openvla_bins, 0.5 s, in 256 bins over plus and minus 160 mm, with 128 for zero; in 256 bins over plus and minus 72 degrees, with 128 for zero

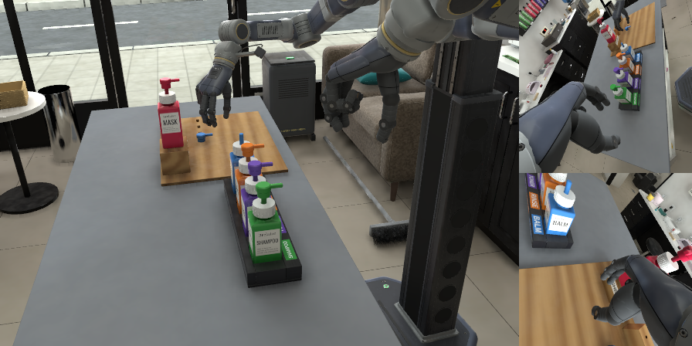R -110 -150 1358, 3 89 46, -54 40 -74, 48, tips 15 15 125, 24 79 125, 6 78 125, -10 41 66, -21 39 60. L 144 -66 706, 3 89 46, 70 31 -64, 54, tips 16 -12 125, 24 -82 126, 6 -81 125, -10 -40 66, -22 -39 60. Base. Camera 627, -3 -88 -46

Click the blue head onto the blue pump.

90 128 210 128 128 128 128 128 128 128 128 128 128 128 128 128 128 128 128 128 128 128 128 128 128 128 128 128 144 128 128 128 128 128 128 128 128 128 128 128 128 128 128 128 128 128 128
